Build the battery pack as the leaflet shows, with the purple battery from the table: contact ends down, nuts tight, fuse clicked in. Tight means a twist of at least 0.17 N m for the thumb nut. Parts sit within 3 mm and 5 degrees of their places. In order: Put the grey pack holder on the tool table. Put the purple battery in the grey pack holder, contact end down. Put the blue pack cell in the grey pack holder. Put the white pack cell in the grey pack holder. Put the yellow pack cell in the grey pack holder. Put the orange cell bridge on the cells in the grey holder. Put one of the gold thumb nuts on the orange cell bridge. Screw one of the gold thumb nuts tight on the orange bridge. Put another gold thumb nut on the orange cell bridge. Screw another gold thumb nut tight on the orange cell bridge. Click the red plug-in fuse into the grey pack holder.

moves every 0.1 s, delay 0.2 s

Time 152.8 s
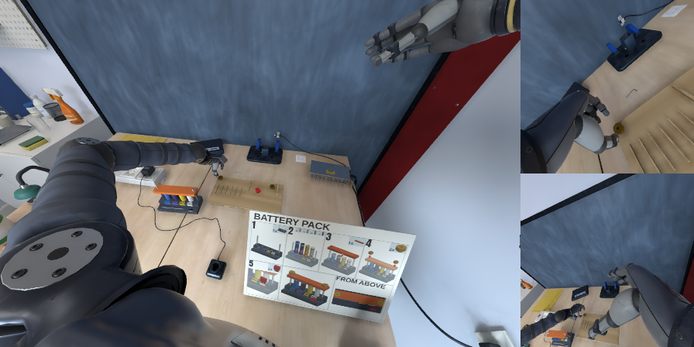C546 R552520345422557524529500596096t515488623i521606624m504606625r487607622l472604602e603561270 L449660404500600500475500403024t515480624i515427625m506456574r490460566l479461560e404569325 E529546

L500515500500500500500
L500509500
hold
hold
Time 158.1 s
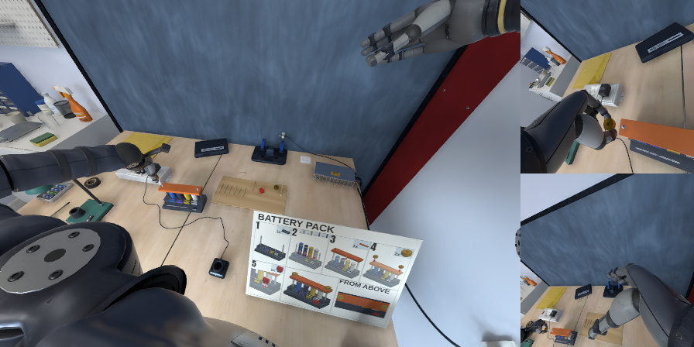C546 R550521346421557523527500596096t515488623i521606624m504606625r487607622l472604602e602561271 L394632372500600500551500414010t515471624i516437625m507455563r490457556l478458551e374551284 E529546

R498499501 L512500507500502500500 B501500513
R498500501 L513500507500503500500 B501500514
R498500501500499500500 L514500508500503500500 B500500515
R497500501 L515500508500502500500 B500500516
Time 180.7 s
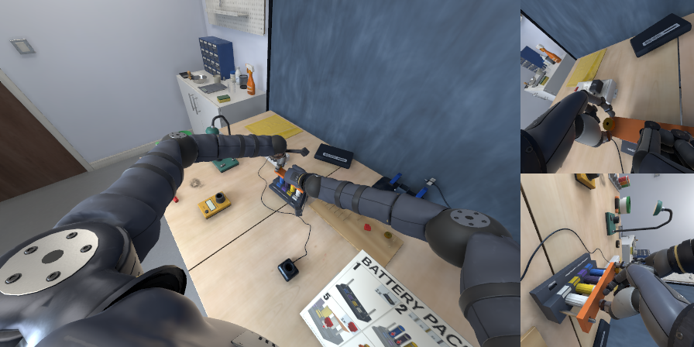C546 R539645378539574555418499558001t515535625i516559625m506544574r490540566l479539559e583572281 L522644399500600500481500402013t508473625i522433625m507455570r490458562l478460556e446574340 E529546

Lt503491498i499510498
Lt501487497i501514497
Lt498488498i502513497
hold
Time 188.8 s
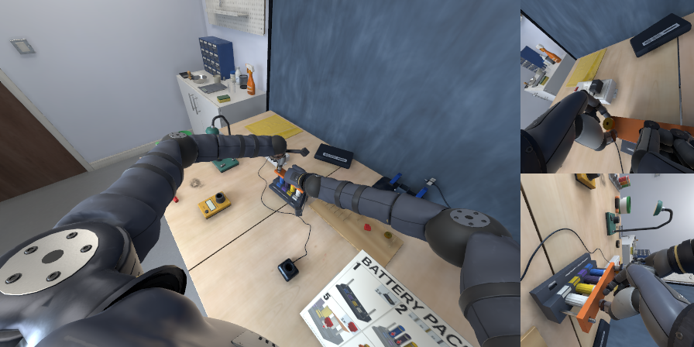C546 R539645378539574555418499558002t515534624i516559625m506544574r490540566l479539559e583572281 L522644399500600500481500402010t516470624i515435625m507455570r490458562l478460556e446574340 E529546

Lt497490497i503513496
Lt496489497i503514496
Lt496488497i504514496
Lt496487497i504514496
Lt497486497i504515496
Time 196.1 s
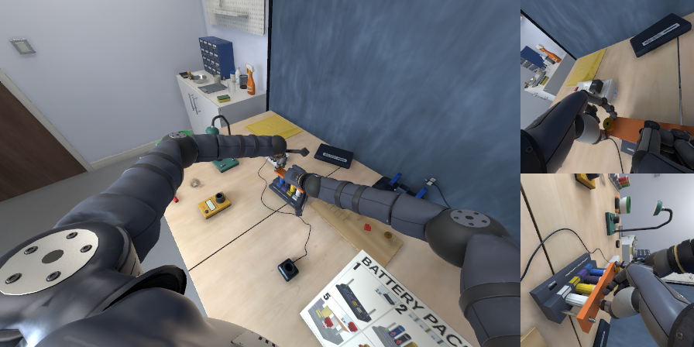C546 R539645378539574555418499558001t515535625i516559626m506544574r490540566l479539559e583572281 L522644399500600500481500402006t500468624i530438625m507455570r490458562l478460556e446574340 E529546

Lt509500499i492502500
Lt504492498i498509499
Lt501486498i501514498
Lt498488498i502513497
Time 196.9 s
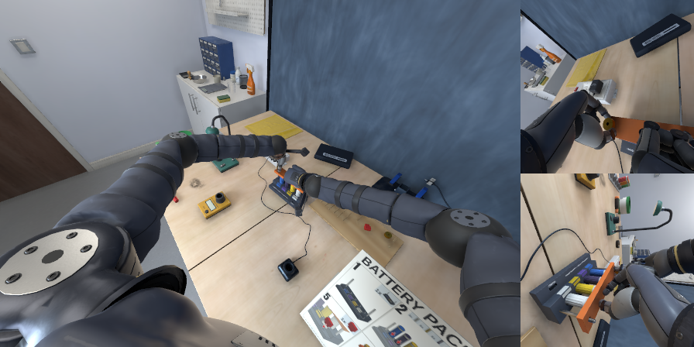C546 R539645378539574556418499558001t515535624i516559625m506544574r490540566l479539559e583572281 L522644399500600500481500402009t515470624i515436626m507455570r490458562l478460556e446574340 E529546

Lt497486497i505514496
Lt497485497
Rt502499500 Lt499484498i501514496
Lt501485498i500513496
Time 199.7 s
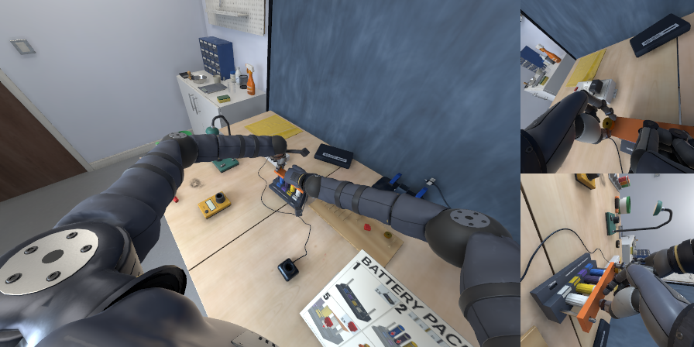C546 R539645378539574556418499558001t515535625i516559626m506544574r490540566l479539559e583572281 L522644398500600500481500402002t500466625i529443625m507455570r490458562l478460556e446574340 E529546

Lt509508500i491492500
Lt515508500i486493500
Lt513504500i487497500
Rt502500500 Lt508498499i493503499
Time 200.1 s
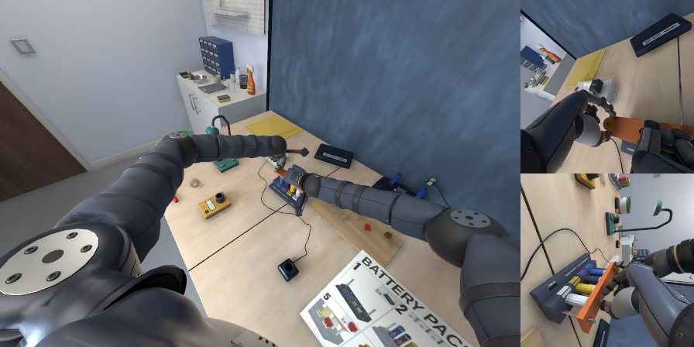C546 R539645378539574555418499558001t515535625i516559625m506544574r490540566l479539559e583572281 L521644399500600500481500402014t508473625i522433625m507455570r490458562l478460556e446574340 E529546

Lt503490498i499510498
Lt501486497i501514497
Lt498489498i502514498
Lt497490498i502513497
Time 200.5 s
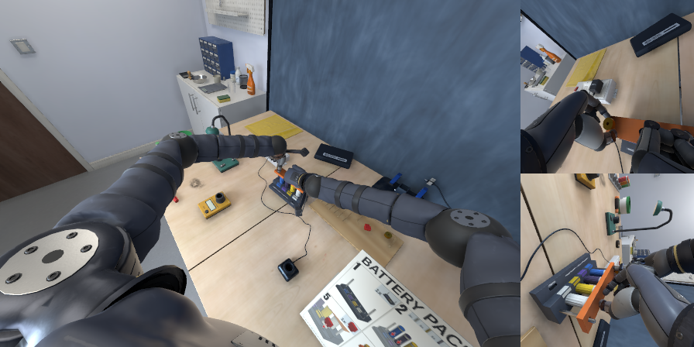C546 R539645378539574556418499558001t515535625i516559625m506544574r490540566l479539559e583572281 L521644399500600500481500402010t516470624i515435625m507455570r490458562l478460556e446574340 E529546

Lt497489497i503513496
Lt497488497i504513496
Rt502500499 Lt497487497i505513496
Ri500501501 Lt498486497i505514496
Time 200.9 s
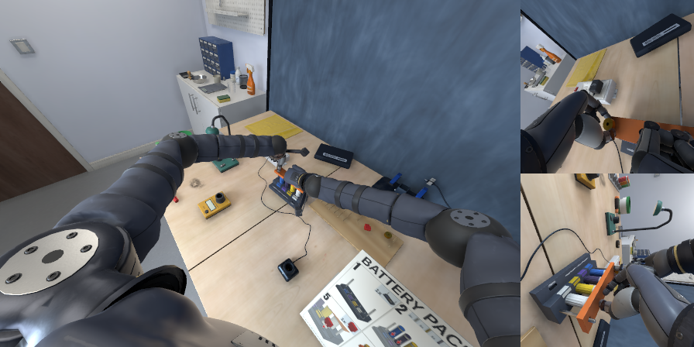C546 R539645378538574556418499558001t515535625i516559625m506544574r490540566l479539559e583572281 L522644399500600500481500402008t513470624i516436626m507455570r490458562l478460556e446574340 E529546

Lt499485498i504514496
Lt500485498i502514496
Li500513496
Lt497498500i502502500
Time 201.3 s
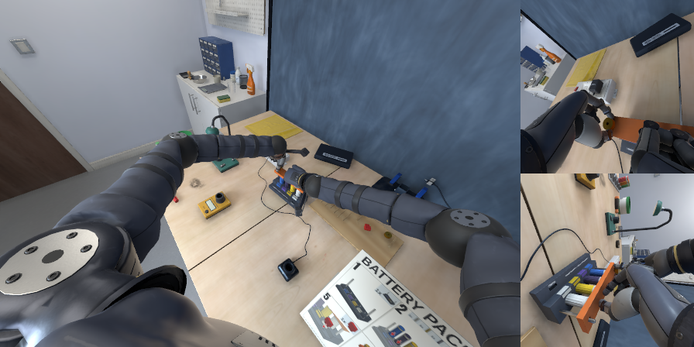C546 R539645378538574556418499558001t516535624i516559626m506544574r490540566l479539559e583572281 L522644398500600500481500402004t505467624i525440625m507455570r490458562l478460556e446574340 E529546

Rt501500501 Lt496501500i504498500
Lt496502500i504497500
Lt500504500i501495500
Lt507507500i494493500
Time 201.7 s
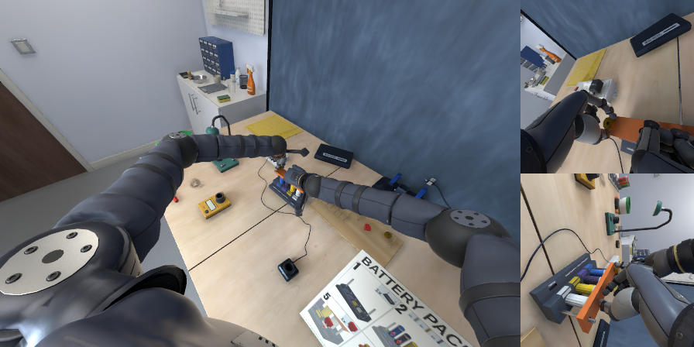C546 R539645378538574556418499558001t515535624i516559626m506544574r490540566l479539559e583572281 L522644399500600500481500402003t499466624i531441625m507455570r490458562l478460556e446574340 E529546

Lt513508500i487492500
Rt501499501i501501500 Lt515506500i486495500
Lt510501499i491500500
Lt505493499i497507499
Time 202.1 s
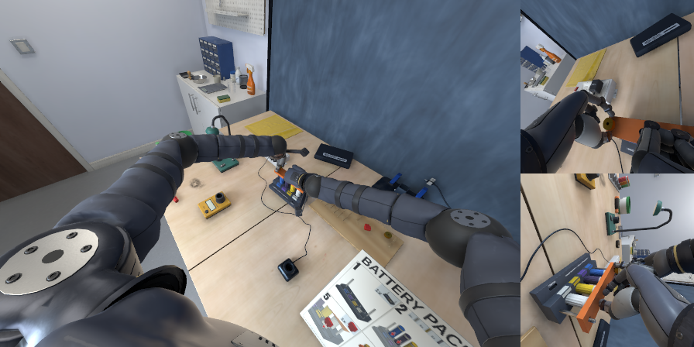C546 R539645378539574556418499558001t515535624i516559626m506544574r490540566l479539559e583572281 L522644399500600500481500402014t509473624i521433625m507455570r490458562l478460556e446574340 E529546

Lt502487498i501513498
Rt501498500i500502500 Lt501487497i502513497
Lt498489497i502513497
Lt497489497
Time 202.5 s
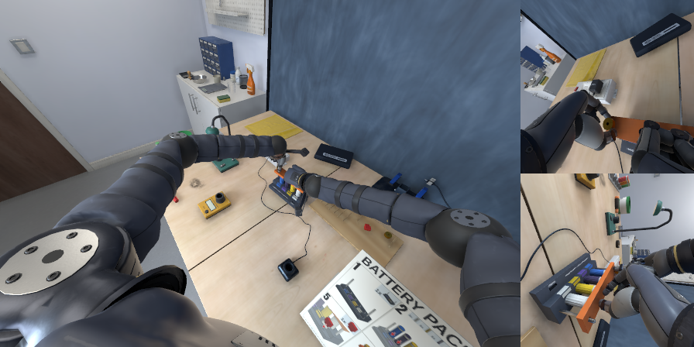C546 R539645378539574555418499558001t515535625i516559625m506544574r490540566l479539559e583572281 L522644399500600500481500402009t516470624i516436625m507455570r490458562l478460556e446574340 E529546

Lt496488497i503513496
Lt496487497i504513496
Lt496486497i504514496
Lt497485497i504514496
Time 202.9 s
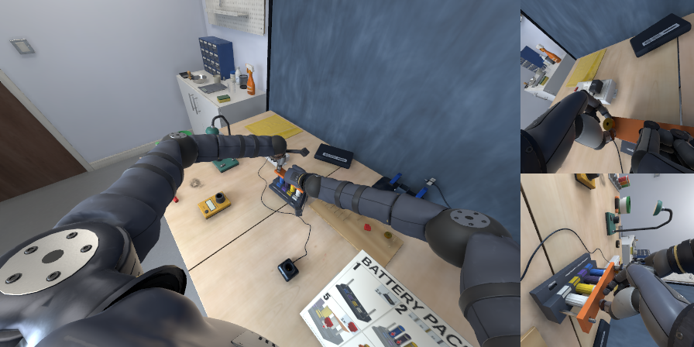C546 R539645378539574556418499558001t515535624i516559625m506544574r490540566l479539559e583572281 L522644398500600500481500402008t511470624i520437625m507455570r490458562l478460556e446574340 E529546

Ri500501501 Lt499484498
Lt501484498i501513497
Li499512497
Lt496499499i504499500
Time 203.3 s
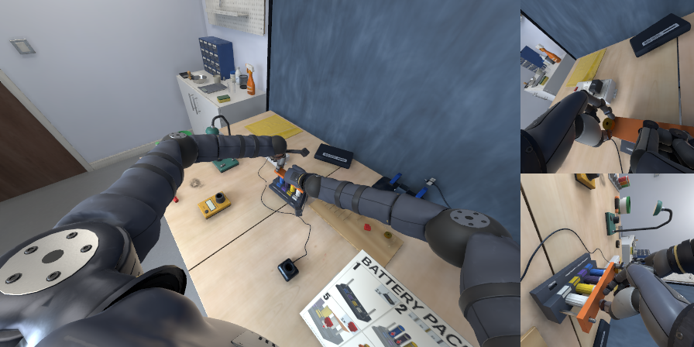C546 R539645378538574556418499558002t515534624i516559626m506544574r490540566l479539559e583572282 L522644398500600500481500402001t503466625i526443625m507455570r490458562l478460556e446574340 E529546

Lt495502500i505496500
Lt497503500i503495500
Lt503506500i497493500
Lt511508500i490492500
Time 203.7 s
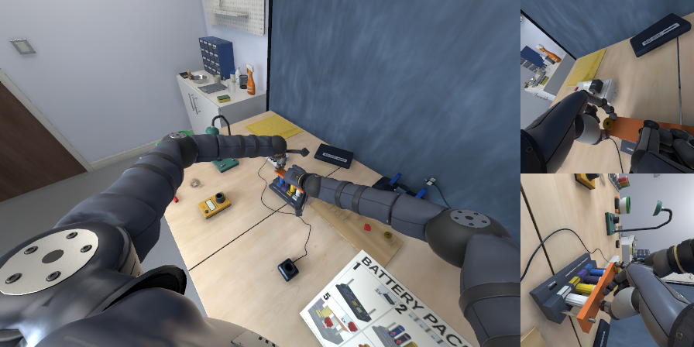C546 R539645378538574556418499558002t515534625i516559626m506544574r490540566l479539559e583572281 L521644399500600500481500402004t499467624i531440625m507455570r490458562l478460556e446574340 E529546

Lt515507500i486493500
Lt512503499i489498500
Lt507496499i495504500
Rt502500500 Lt503489498i500511498
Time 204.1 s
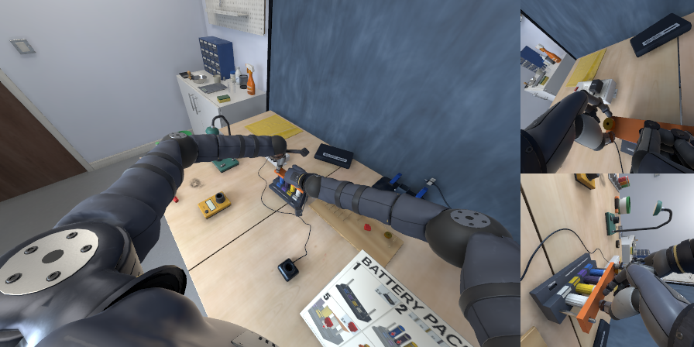C546 R539645378538574556418499558002t515534625i516559626m506544574r490540566l479539559e583572281 L522644399500600500481500402015t514474624i517432625m507455570r490458562l478460556e446574340 E529546

Lt501486497i501514497
Lt498489498i502513497
Lt497490498i502513497
Lt497489497i503513496
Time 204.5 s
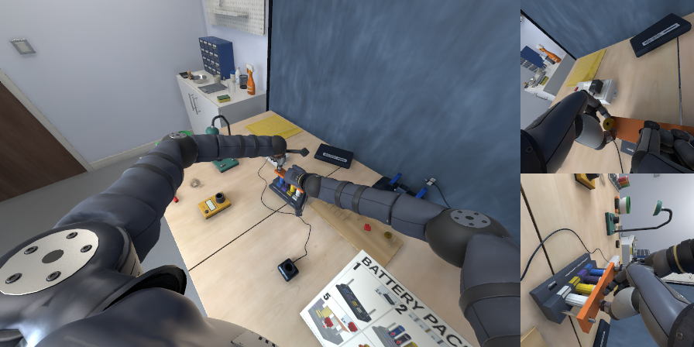C546 R539645378538574556418499558002t515534624i516559626m506544574r490540566l479539559e583572281 L522644399500600500481500402008t516469624i516436625m507455570r490458562l478460556e446574340 E529546

Lt496488497i503513496
Rt502501500i501501500 Lt496487497i504514496
Lt496486497i504514496
Lt497485498i503514496
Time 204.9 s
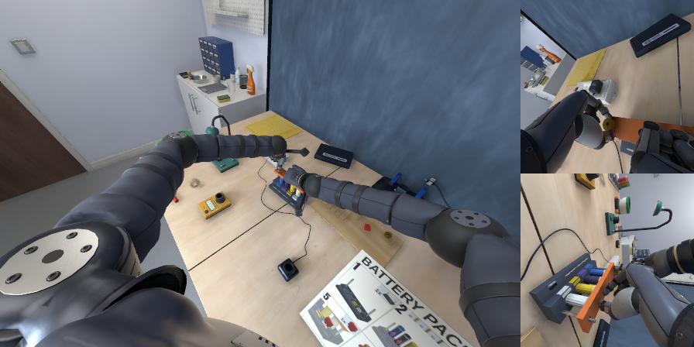C546 R539645378538574556418499558002t515534624i516559626m506544574r490540566l479539559e583572281 L522644398500600500481500402008t511469624i520437626m507455570r490458562l478460556e446574340 E529546

Lt499485498i501514496
Lt501485498
Lt496498499i504501500
Lt494500499i505498500
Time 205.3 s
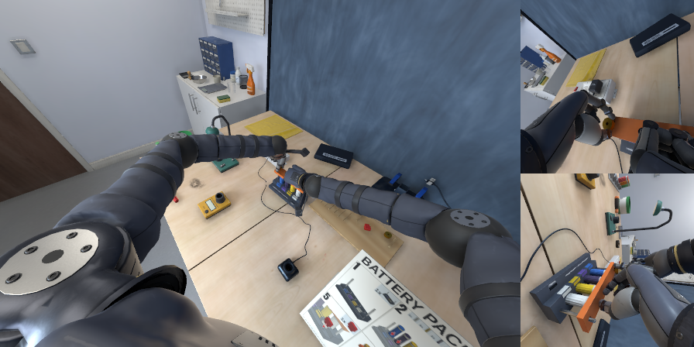C546 R539645378539574556418499558002t515535624i516560625m506544574r490540566l479539559e583572282 L522644398500600500481500402002t504466625i526443625m507455570r490458562l478460556e446574340 E529546

Lt495501499i505496500
L500502502t500504500i500494500
Lt508508500i492492500
Rt502501499 Lt514508500i486493500
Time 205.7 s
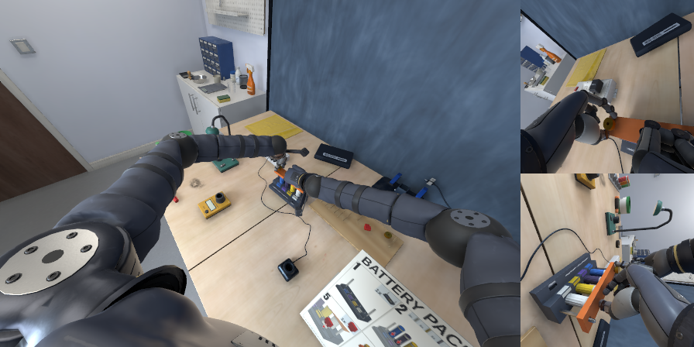C546 R539645378539574555418499558002t515535624i516559625m506544574r490540566l479539559e583572281 L521644399500600500481500402005t499467624i531439625m507455570r490458562l478460556e446574340 E529546

Lt515506500i487495500
Lt509499500i492501500
Lt504492499i498508499
Lt501486498i501514498
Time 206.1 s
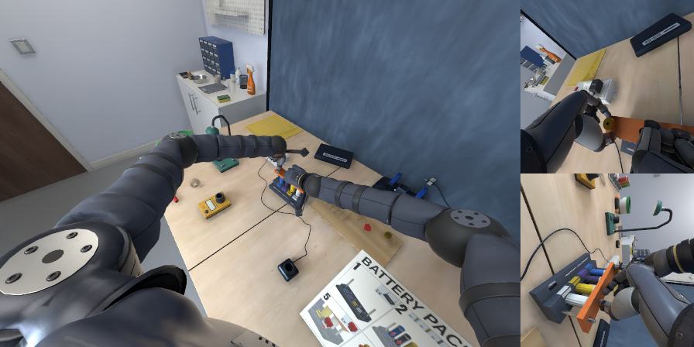C546 R539645378539574556418499558001t515535624i516559625m506544574r490540566l479539559e583572281 L521644399500600500481500402015t515474624i516432625m507455570r490458562l478460556e446574340 E529546

Rt501500501i500500501 Lt498488497i502514497
hold
Lt497489497i503513496
Ri500501500 Lt497489497i504514496
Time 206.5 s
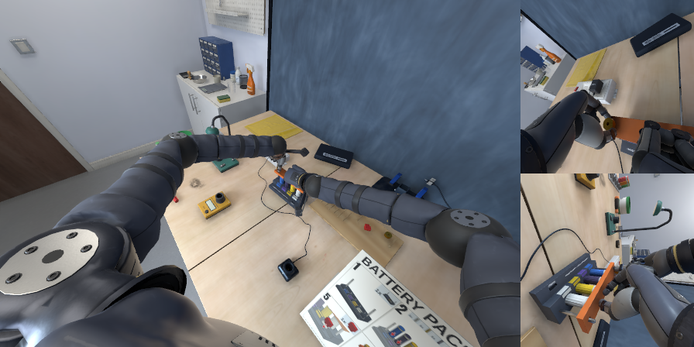C546 R539645378538574556418499558001t515535624i516558626m506544574r490540566l479539559e583572281 L522644399500600500481500402009t515469624i515436626m507455570r490458562l478460556e446574340 E529546

Rt501499500 Lt497488497i505514496
Lt497486497i504514496
Lt498485498i503514496
Li502514496
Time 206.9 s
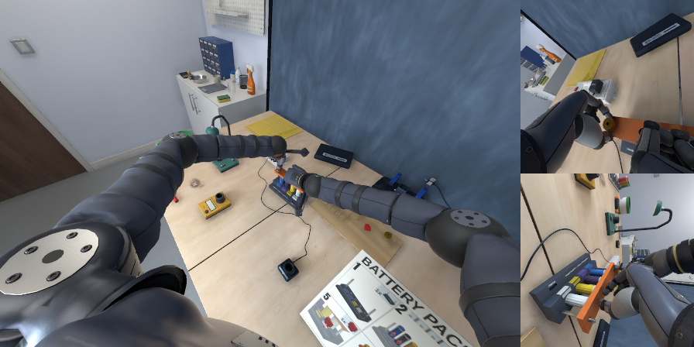C546 R539645378538574556418499558001t515535624i516559626m506544574r490540566l479539559e583572281 L522644398500600500481500402006t507468624i522438625m507455570r490458562l478460556e447574340 E529546

Lt501485498i500514496
Lt497497500i503502500
Ri500501500 Lt496500500i503499500
Lt496502500i505497500
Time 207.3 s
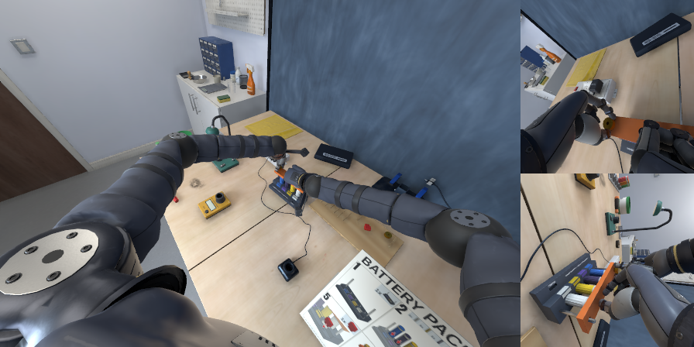C546 R539645378538574556418499558001t515535624i516559626m506544574r490540566l479539559e583572281 L522644398500600500481500402002t501465624i528442625m507455570r490458562l478460556e446574340 E529546

Rt501498501 Lt499503500i502496500
Lt505506500i496493500
Lt512508500i488492500
Lt515507500i485494500
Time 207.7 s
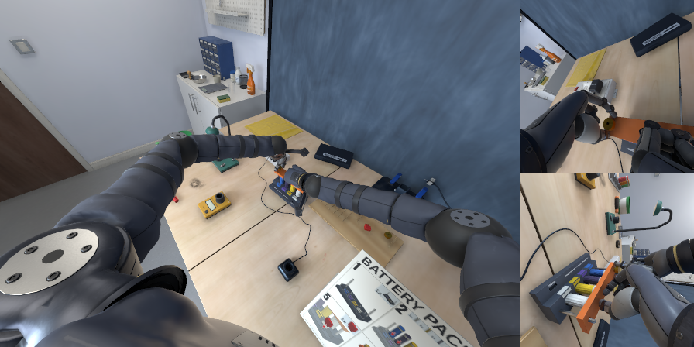C546 R539645378539574556418499558001t515535624i516559625m506544574r490540566l479539559e583572281 L521644399500600500481500402007t501469624i530438625m507455570r490458562l478460556e446574340 E529546

Lt512502500i490499500
Lt506495499i496506499
Lt502488498i500512498
Lt501486497i502514497
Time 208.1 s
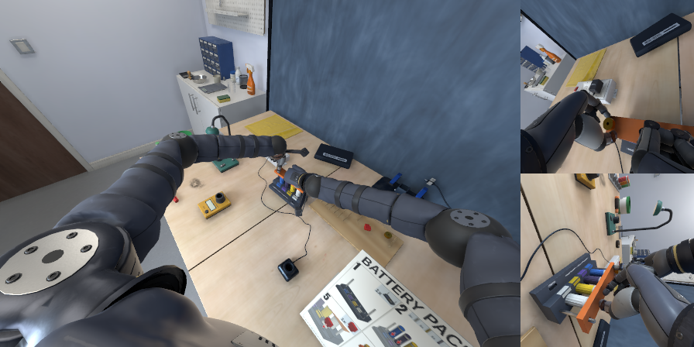C546 R539645378539574555418499558001t515535625i516559625m506544574r490540566l479539559e583572281 L521644399500600500481500402013t516473624i516434625m507455570r490458562l478460556e446574340 E529546

Lt498489497
Lt497489497
Lt497489497i503513496
Lt496488497i504513496
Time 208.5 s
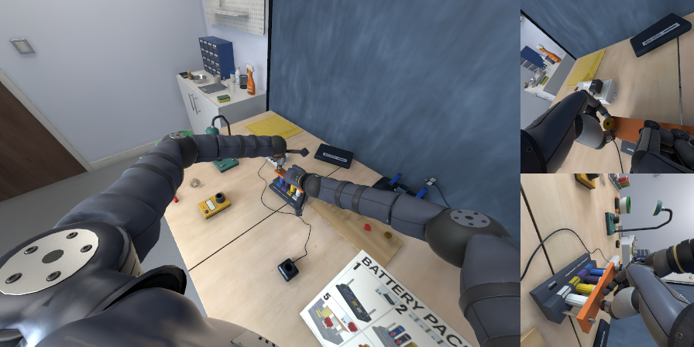C546 R539645378539574555418499558001t515535625i516559625m506544574r490540566l479539559e583572281 L522644399500600500481500402009t515470624i516436625m507455570r490458562l478460556e446574340 E529546

Ri500502501 Lt496487497i504514496
Lt497485497i504514496
Rt501498500 Lt499485498i503514497
Lt500484498i501514497
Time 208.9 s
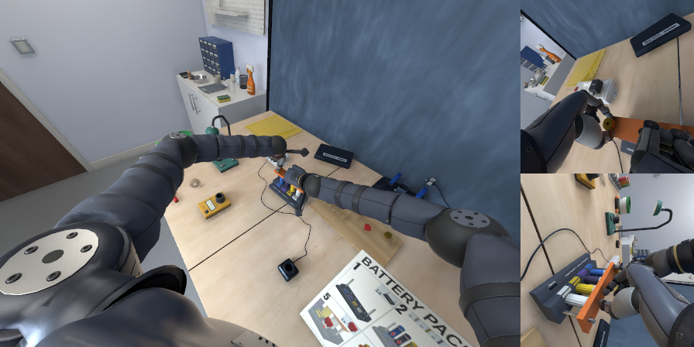C546 R539645378539574556418499558001t515535625i516559626m506544574r490540566l479539559e583572281 L522644398500600500481500402007t508469624i522439625m507455570r490458562l478460556e446574340 E529546

hold
Lt496498500i503500500
R500509500 Lt495501500i505497500
Lt497502500i504496500
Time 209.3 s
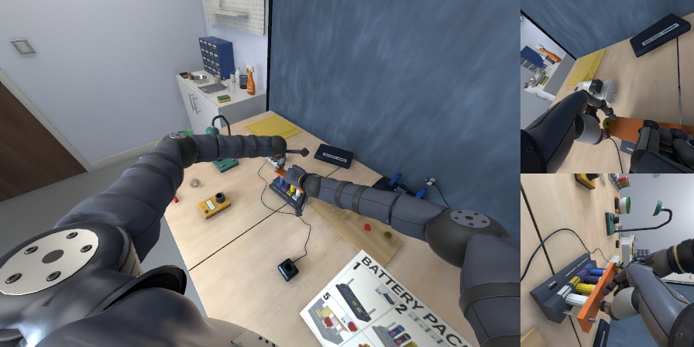C546 R539645378538574556418499558002t515534624i516559626m506544574r490540566l479539559e583572281 L522644398500600500481500402001t502465625i527444626m507455570r490458562l478460556e446574340 E529546

Rt501500500i500502500 Lt502505500i499493500
Lt509508500i491492500
Lt515508500i486493500
Rt502501500 Lt514504499i488497500
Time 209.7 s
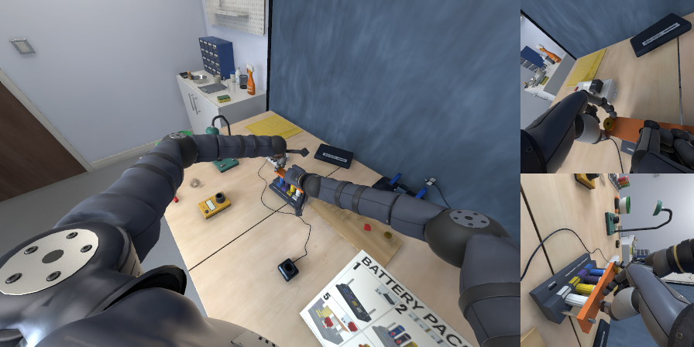C546 R539645378539574556418499558003t515533624i516559625m506544574r490540566l479539559e583572281 L521644399500600500481500402012t505472625i525435626m507455570r490458562l478460556e446574340 E529546

R501508499 Lt508498499i493503499
Lt503490498i498510498
Rt502501500 Lt501486497i501514497
Rt502502500 Lt498488497i502513497
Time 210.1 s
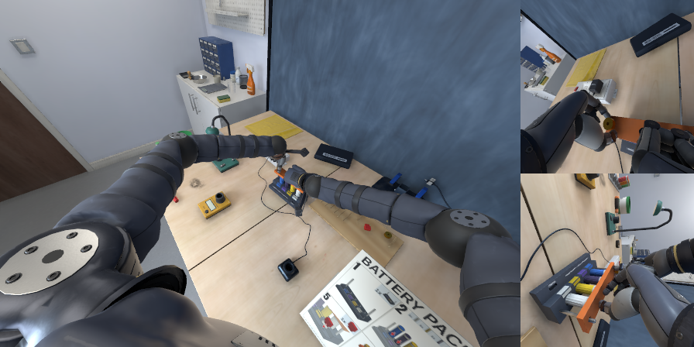C546 R539645378539574556418499558002t515534624i516559625m506544574r490540566l479539559e583572281 L521644399500600500481500402011t516471624i515435625m507455570r490458562l478460556e446574340 E529546

Li502513497
Lt497489497i503513496
Lt496488497i504513496
Lt496487497i505514496
Ri500500501 Lt496486497i505514496
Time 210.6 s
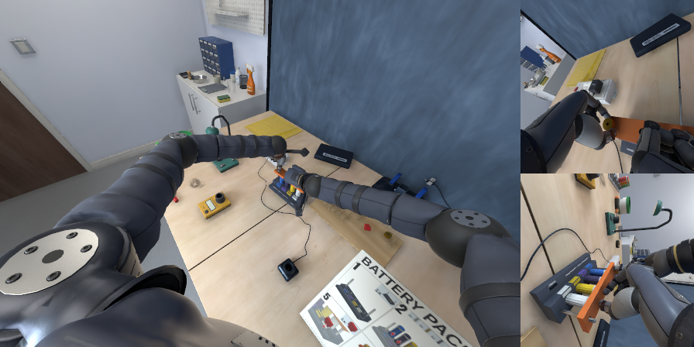C546 R539645378539574556418499558002t515534624i516560625m506544574r490540566l479539559e583572281 L522644399500600500481500402008t513470624i517437625m507455570r490458562l478460556e446574340 E529546

Lt497485498
Lt499485498i502514496
Rt502501500 Lt501485498i500514496
Lt496497500i503502500
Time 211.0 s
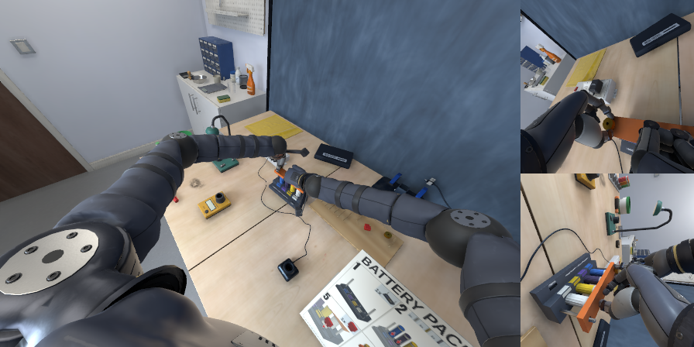C546 R539645378538574556418499558001t515535624i516559626m506544574r490540566l479539559e583572281 L522644398500600500481500402003t505467625i525441625m507455570r490458562l478460556e446574340 E529546

Lt495500500i504498501
Lt495501499i504496500
Lt499504499i501495500
Ri501501500 Lt506507500i494492500
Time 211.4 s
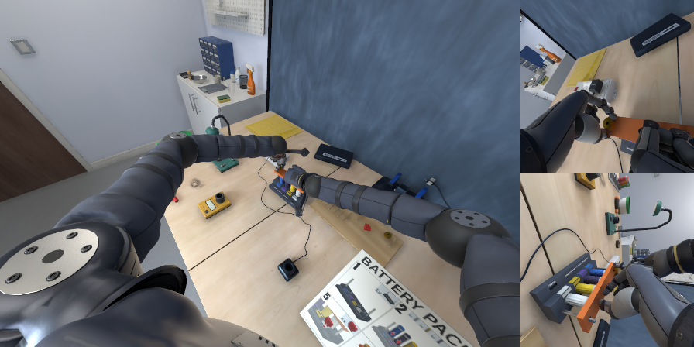C546 R539645378538574556418499558001t515535624i516559626m506544574r490540566l479539559e583572281 L521644399500600500481500402002t500466625i530442625m507455570r490458562l478460556e446574340 E529546

Lt513509500i487492500
Lt515506500i486494500
Rt502500500i501501500 Lt511501500i491500500
Lt505493499i497507499
